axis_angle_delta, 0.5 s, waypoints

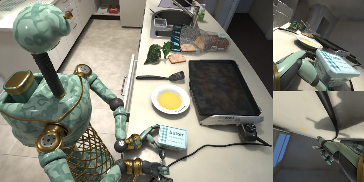R 514 -215 94, 72 -30 62, 68 45 -57, 0, tips 54 80 66, 19 40 48, 4 38 45. L 491 -42 22, 95 -12 -29, -13 -99 -1, 81, tips 13 16 100, 18 -95 101, 3 -95 102. Camera 404 -418 751, -6 67 -74, 100 10 0

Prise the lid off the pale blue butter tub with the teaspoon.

right position: -0.3 -0.4 -0.1; rotation: 0.90 -0.06 0.42 1.6; thumb: 0.0 0.0 0.0; index: 0.0 0.3 -0.2; middle: 0.0 0.3 -0.1
left position: 0.2 0.0 0.0; rotation: 0.04 0.02 1.00 2.0; thumb: 0.0 -0.2 0.2; index: 0.0 0.3 0.2; middle: 0.0 0.3 0.2
